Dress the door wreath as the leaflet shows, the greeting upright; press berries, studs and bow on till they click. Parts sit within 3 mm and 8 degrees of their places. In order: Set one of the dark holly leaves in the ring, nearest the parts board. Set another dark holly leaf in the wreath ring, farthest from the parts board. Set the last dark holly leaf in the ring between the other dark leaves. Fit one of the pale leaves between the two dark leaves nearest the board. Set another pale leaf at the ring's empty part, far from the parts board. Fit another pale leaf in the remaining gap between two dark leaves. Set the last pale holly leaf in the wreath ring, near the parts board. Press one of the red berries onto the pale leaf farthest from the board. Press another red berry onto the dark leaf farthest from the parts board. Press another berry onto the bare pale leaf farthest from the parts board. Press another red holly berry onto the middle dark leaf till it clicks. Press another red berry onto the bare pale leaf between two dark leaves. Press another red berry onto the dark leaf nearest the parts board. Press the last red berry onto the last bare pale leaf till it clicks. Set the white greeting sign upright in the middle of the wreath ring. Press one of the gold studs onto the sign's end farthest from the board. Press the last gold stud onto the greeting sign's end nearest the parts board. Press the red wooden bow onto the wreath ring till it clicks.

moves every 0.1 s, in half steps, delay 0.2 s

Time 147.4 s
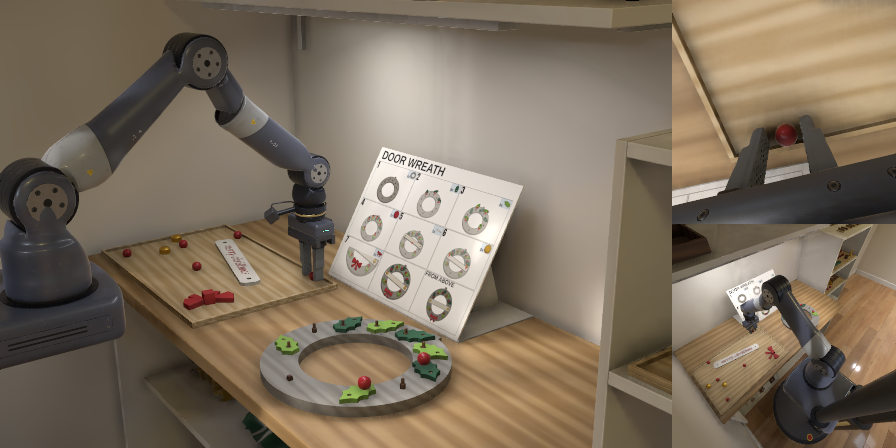C517 R482661668500600500442500581033e433543634

hold
R499498499500502500484
hold
hold
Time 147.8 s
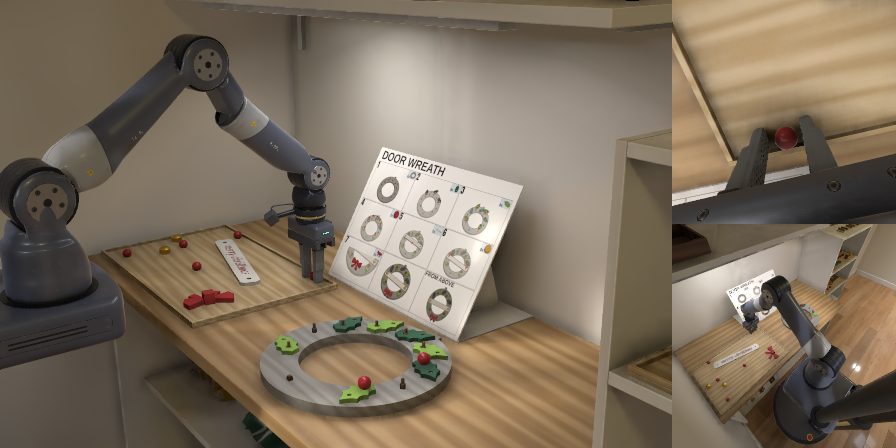C517 R482662668500600500442500582032e434544635

hold
hold
R499498499500500500496
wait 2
R500480497
R501460496
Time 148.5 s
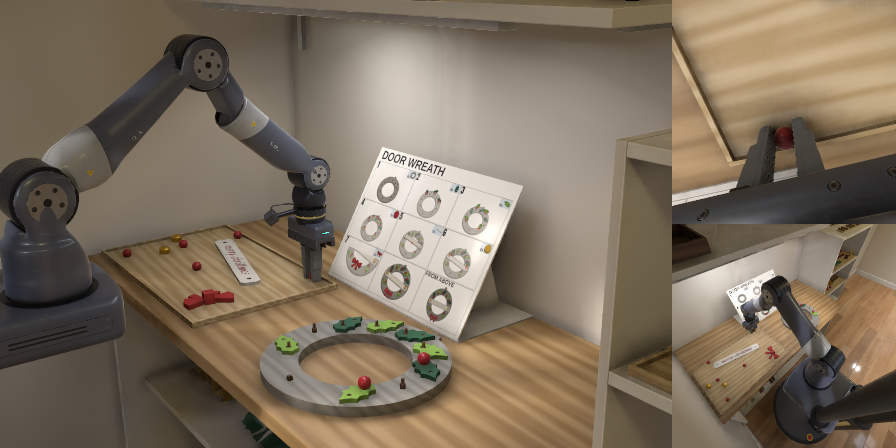C517 R482662668500600500443500582020e434544635

R506440486
R514430469
R531436438
R546452410
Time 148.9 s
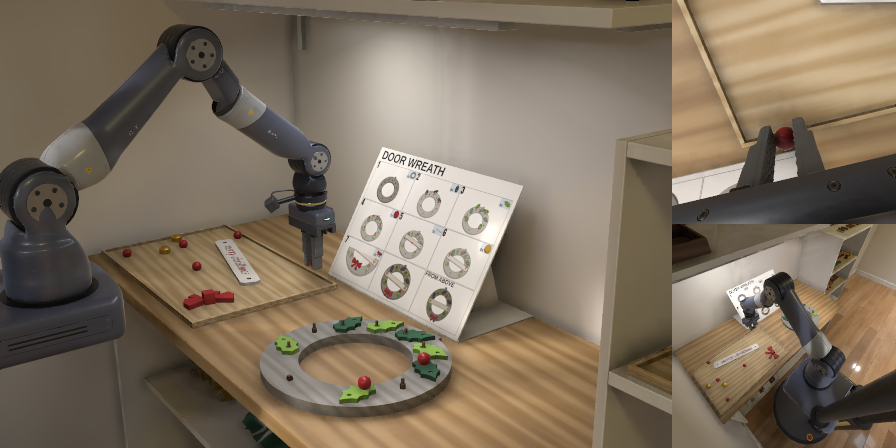C517 R483652666500600500443500582020e432539632

R554474393
R554488390
R556496389
R556500389
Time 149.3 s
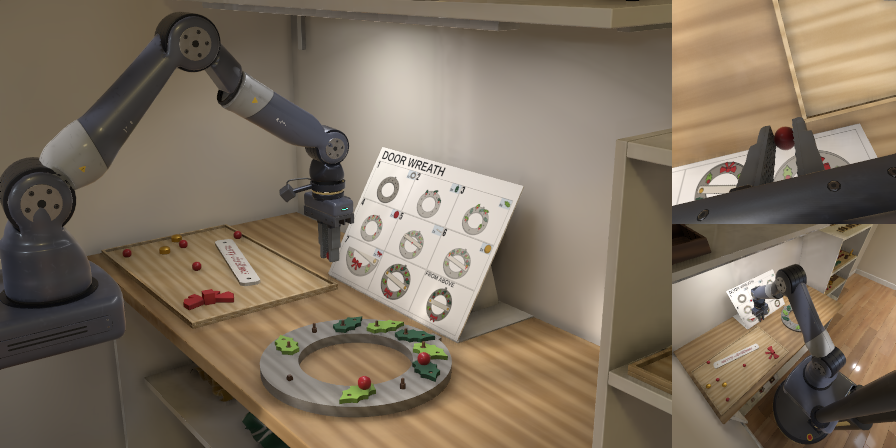C517 R493644647500600500443500582020e433533621

R556500386
R554498387
R556498389
R556500389500500500500
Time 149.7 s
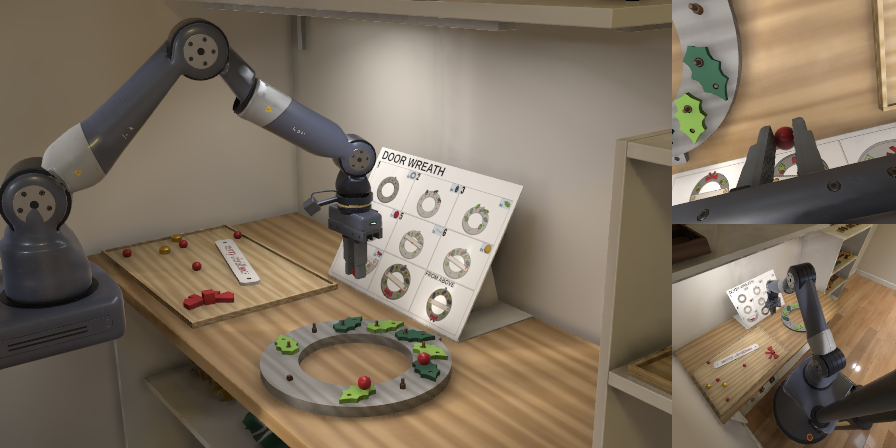C517 R507643620500600500443500582020e441536605

R556500389
R553502391
R549504398
R544504408
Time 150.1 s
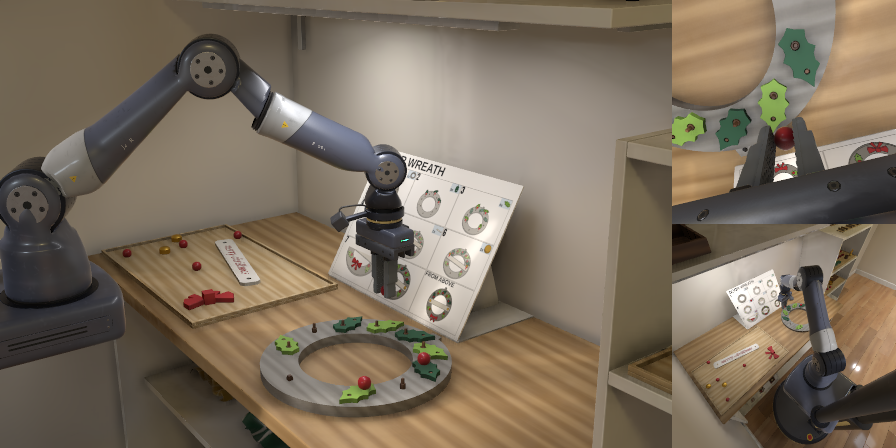C517 R519644595500600500443499582020e447543593

R537508424
R530512437499500499490
R521514453
R514514469
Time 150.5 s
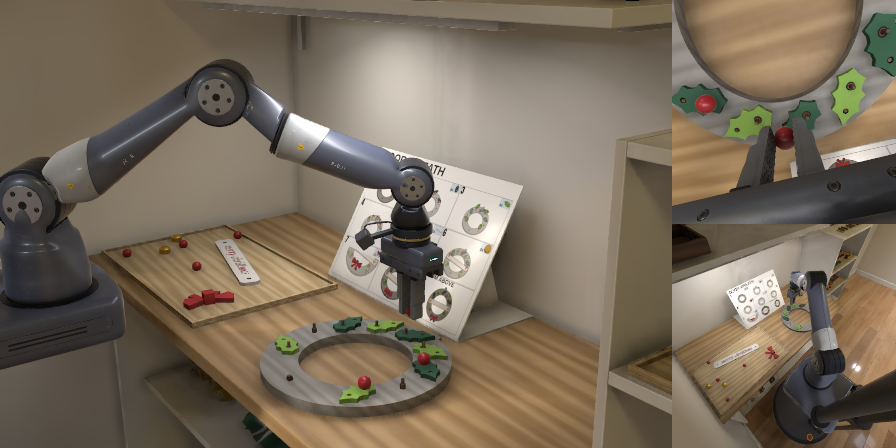C517 R528646578500600500443500582020e452552584

R509514483
R503514492
R500510497
R499506499
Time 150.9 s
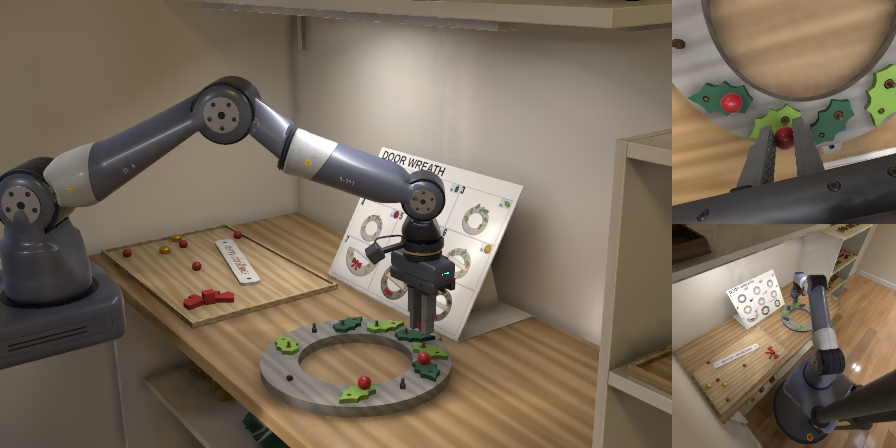C517 R531649573500600500443500582019e454557581

hold
hold
hold
hold
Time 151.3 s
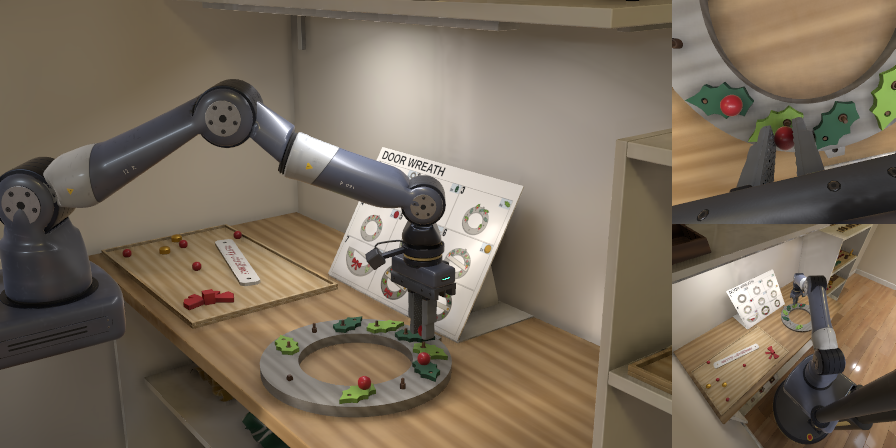C517 R531650573500600500443500582019e455557581

hold
R497498503
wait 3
R497500500
R497504500
R497508500
R497510500
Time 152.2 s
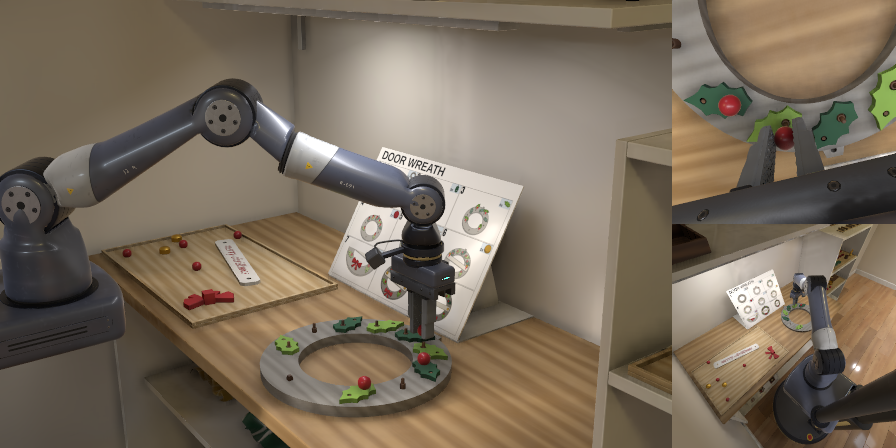C517 R531651574500600500443500582019e455557582

R499508501
R499508501
R499508499
R499508499
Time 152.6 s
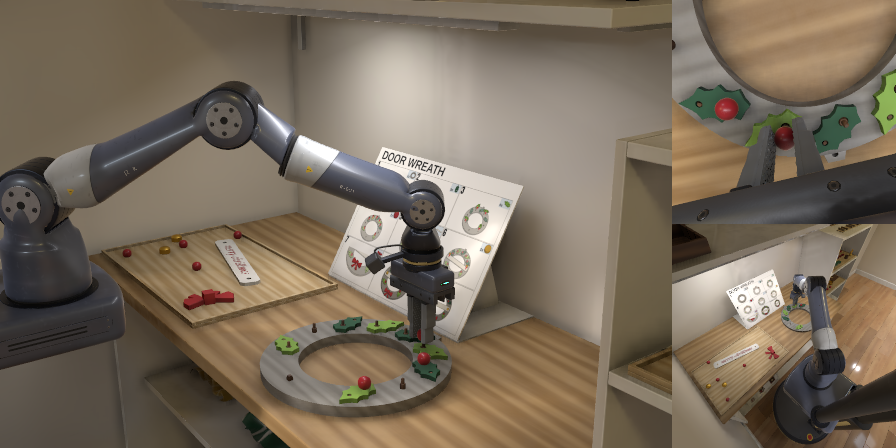C517 R530653574500600500443500582019e455558582

hold
R497500500
hold
hold
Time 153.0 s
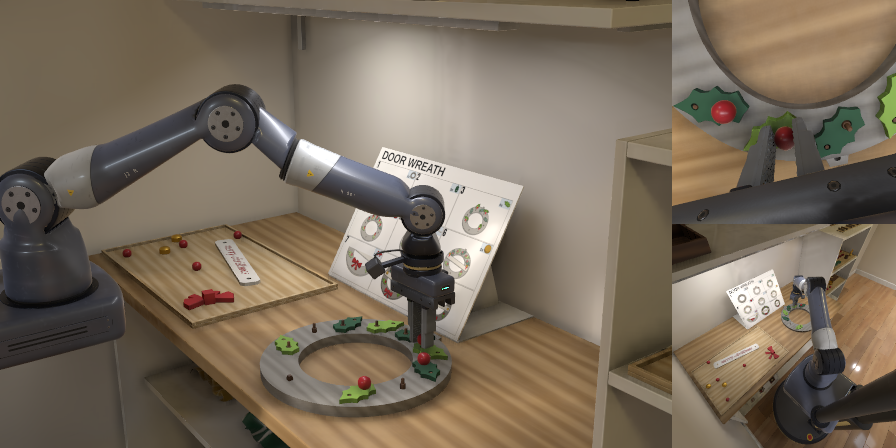C517 R531655574500600500443500582019e455560581

R497506500
R497512500
R497514500
R497514500
R497514500
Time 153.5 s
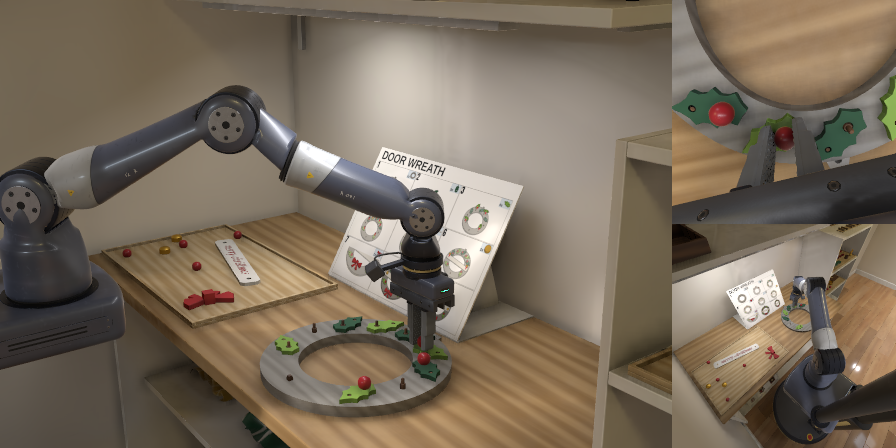C517 R531656574500600500443500582019e456560581

R497512500
R497506500
R497500500
R497498500
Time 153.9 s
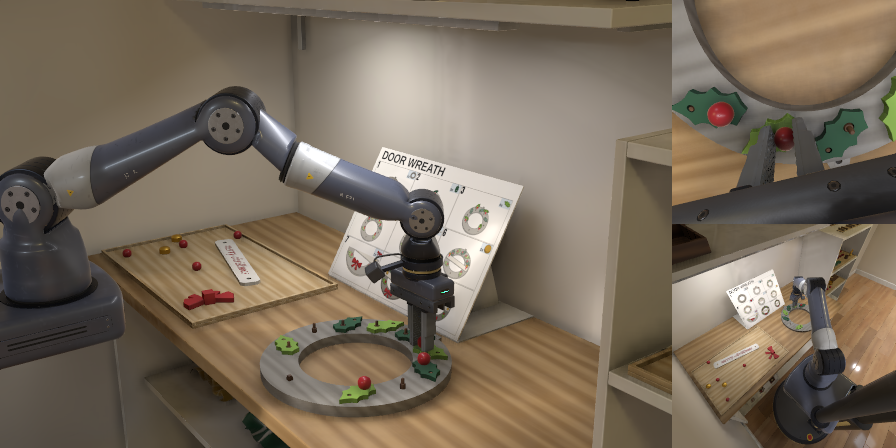C517 R531656574501600500443500582019e456560581

hold
hold
R497498500500500500511
hold
hold
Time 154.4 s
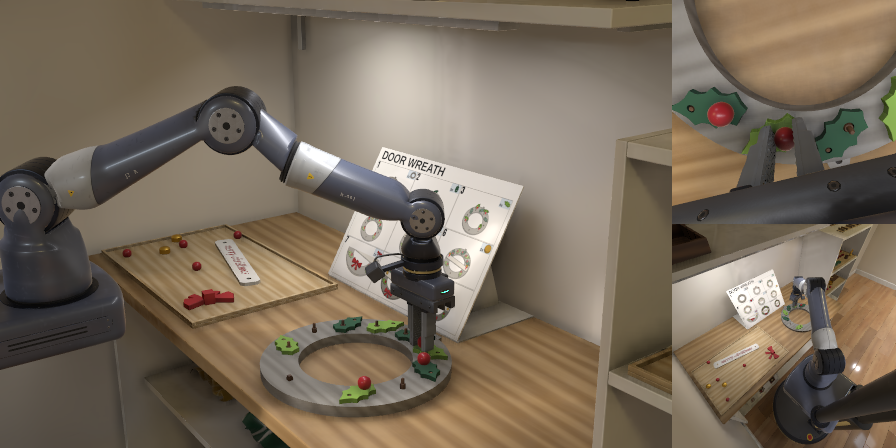C517 R531656574500600500443500582019e456560581

hold
hold
hold
R497478500
R494458503
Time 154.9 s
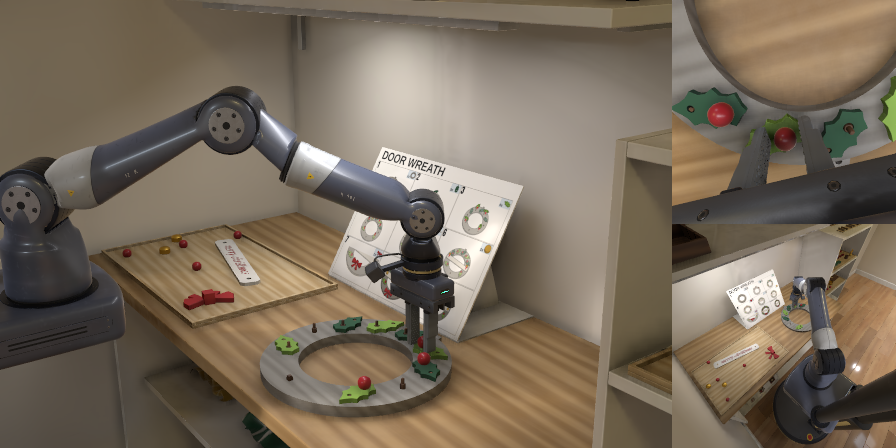C517 R531656574500600500443500582030e456560581

R480446520
R460448539
R435460565
R413478586500500500503
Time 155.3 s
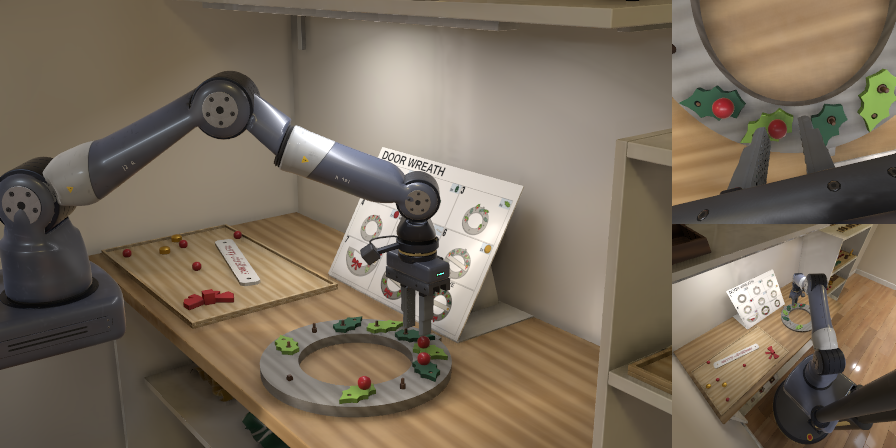C517 R526646578500600500443500582030e451550584

R405490594
R403494596
R405496594
R405498594
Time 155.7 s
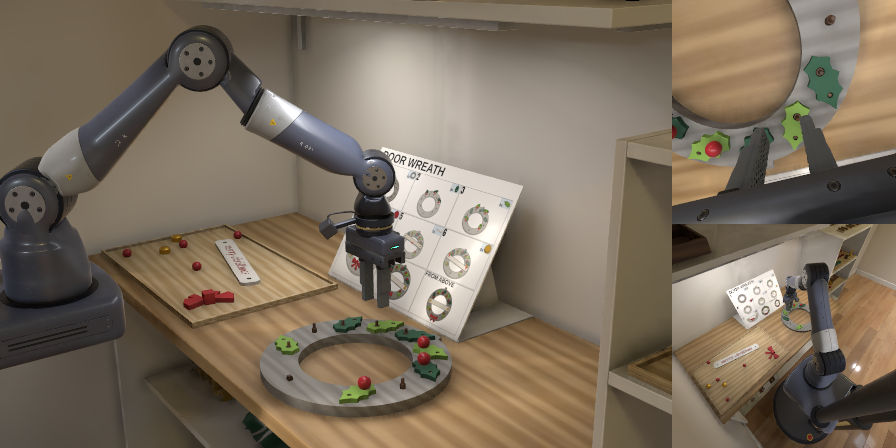C517 R507644598501600499443501582033e441534594

R406498593501500501500
R405498594
R405498594
R405498594
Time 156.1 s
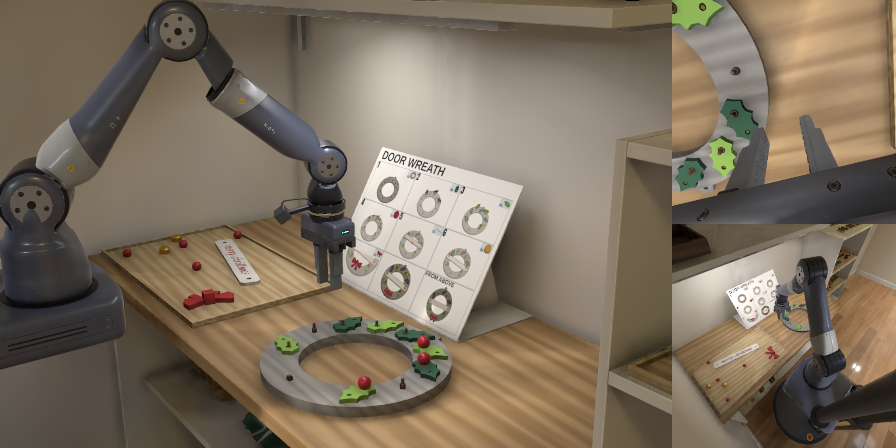C517 R489644616500600500443501582033e433526602

R405498594
R405498594
R405500594
R405500594
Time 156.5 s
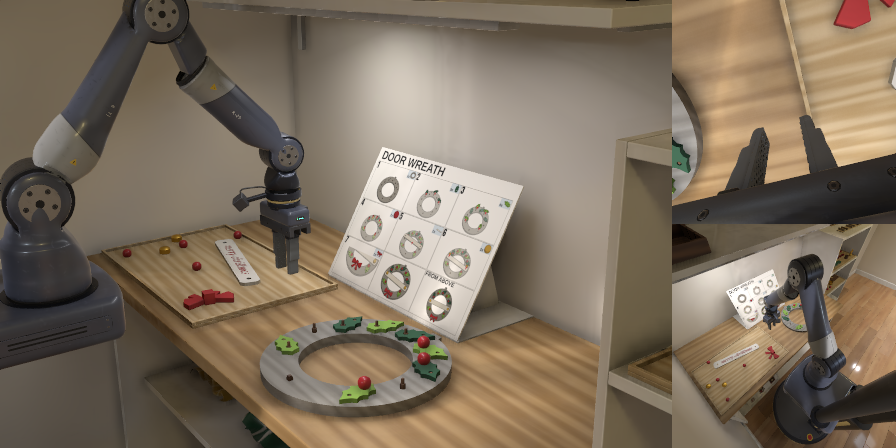C517 R468644637500600500443501582033e422520613

R406498593
R406498593
R406500596
R409500593
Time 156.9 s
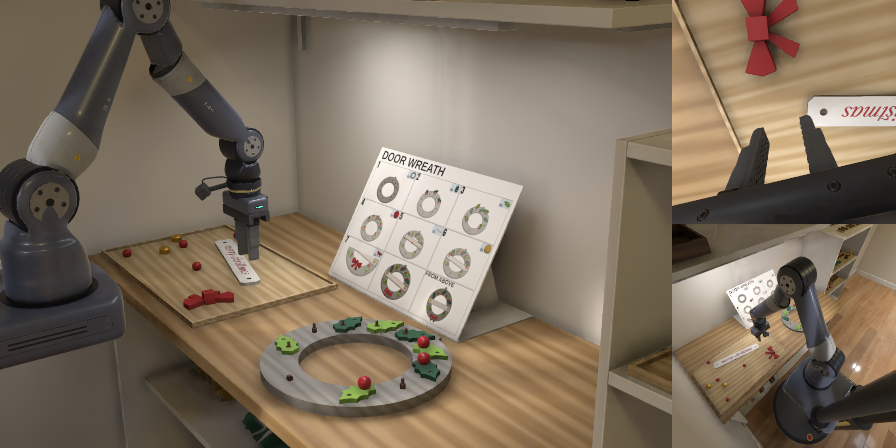C517 R447644657500600500443501582033e411518624

R415504584
R422508577
R436514566
R449518553
